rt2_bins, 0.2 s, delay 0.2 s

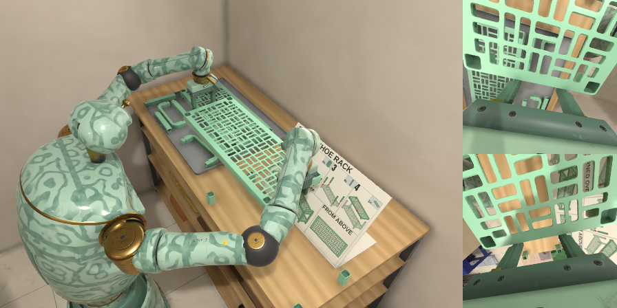R 591 -297 1019, 0 -2 -100, 100 0 0, 70. L 591 255 1022, 1 2 -100, -100 -1 -1, 70. Base. Camera 71 -774 1825, 39 62 -68, 84 -54 -1

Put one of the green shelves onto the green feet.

0 128 128 128 128 128 128 92 128 128 128 128 128 128 92 128 125 128
